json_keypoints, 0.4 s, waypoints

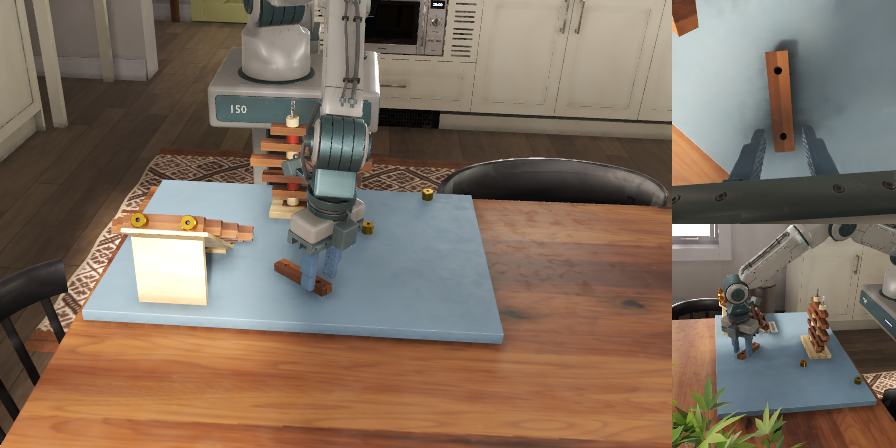R 677 126 806, -9 -11 -99, -76 64 0, 38. Camera 1604 166 1402, -88 -2 -48, -3 100 3
{"arm": {"points": [688.7, 139.3, 924.7, 699.5, 107.5, 805.9, 655.1, 144.9, 806.0]}}

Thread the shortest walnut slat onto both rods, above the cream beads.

{"arm": {"points": [688.6, 139.6, 912.7, 699.6, 107.6, 794.0, 655.4, 145.0, 794.0]}}
